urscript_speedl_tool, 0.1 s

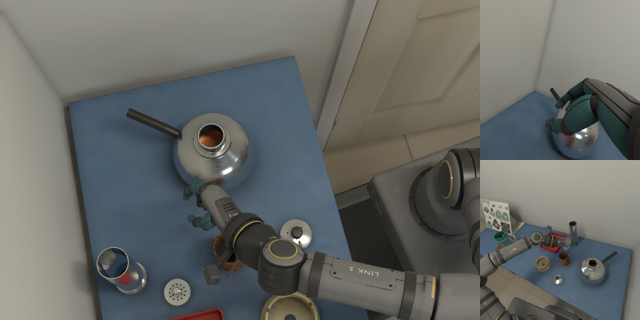R -88 1040 255, -57 81 11, -22 -28 93, 13, tips 13 21 104, 13 58 105, 5 37 63. Base. Camera 1225, -1 95 31, 100 1 0

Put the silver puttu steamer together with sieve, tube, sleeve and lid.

speedl(in_tool([0.025, -0.113, 0.097, 0.55, -0.11, -0.29]), a=5)
rq_move(213)
set_thumb([0.000, 0.000, 0.000])
set_index([0.000, 0.000, 0.000])
set_middle([0.000, 0.000, 0.000])
set_base([0.000, 0.000, 0.00])
